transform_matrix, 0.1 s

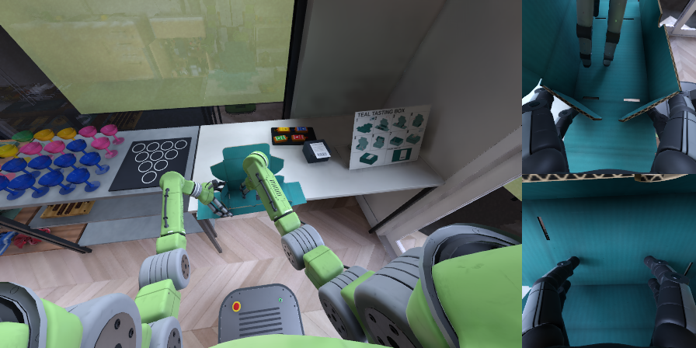R 560 -39 784, 17 0 -99, -4 100 -1, 94, tips 20 -51 151, 18 60 150, -18 70 146, -18 -70 147. L 529 102 789, 7 -67 -74, -100 -8 -2, 126, tips 20 86 141, 18 -81 143, -18 -52 148, -18 68 145. Base. Head -7 52. Camera 100 -7 1499, 62 -7 -78, -12 -99 0
right matrix: -0.985 -0.040 0.170 0.560 -0.041 0.999 -0.001 -0.039 -0.170 -0.008 -0.985 0.784; gripper: 0.094; thumb: 0.020 -0.051 0.151; index: 0.018 0.060 0.150; middle: -0.018 0.070 0.146; ring: -0.018 -0.070 0.147
left matrix: 0.043 -0.996 0.073 0.529 -0.737 -0.081 -0.671 0.102 0.675 -0.025 -0.738 0.789; gripper: 0.126; thumb: 0.020 0.086 0.141; index: 0.018 -0.081 0.143; middle: -0.018 -0.052 0.148; ring: -0.018 0.068 0.145
base: 0.000 0.000 0.000
head: -0.119 0.902

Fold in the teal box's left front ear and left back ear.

right matrix: -0.983 -0.051 0.176 0.564 -0.050 0.999 0.008 -0.052 -0.176 -0.001 -0.984 0.796; gripper: 0.126; thumb: 0.019 -0.078 0.144; index: 0.018 0.079 0.145; middle: -0.018 0.087 0.138; ring: -0.018 -0.087 0.139
left matrix: 0.051 -0.997 0.049 0.527 -0.738 -0.071 -0.671 0.098 0.673 -0.002 -0.740 0.772; thumb: 0.020 0.084 0.142; index: 0.018 -0.077 0.146; middle: -0.018 -0.052 0.149; ring: -0.018 0.060 0.147
head: -0.117 0.901
